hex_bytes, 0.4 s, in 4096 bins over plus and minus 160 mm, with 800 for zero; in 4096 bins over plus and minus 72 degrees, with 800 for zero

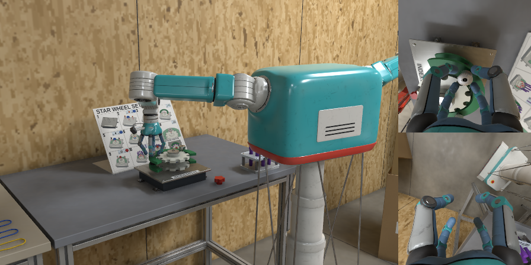R 630 491 1894, 1 100 0, -96 1 -27, 56, tips 0 -35 123, 34 0 123, 0 35 123, -34 0 123. L -193 518 1662, 1 100 -1, -100 1 1, 36, tips 0 25 123, 25 0 123, 0 -25 123, -25 0 123. Base. Camera 1494, 0 25 97, 100 0 0

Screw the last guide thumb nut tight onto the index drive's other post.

8008008008008008008F78008008008008008008008008008008008007FD7F87FA7FD7FE25DC668007C17FF7C280080680082780D841800805800800800
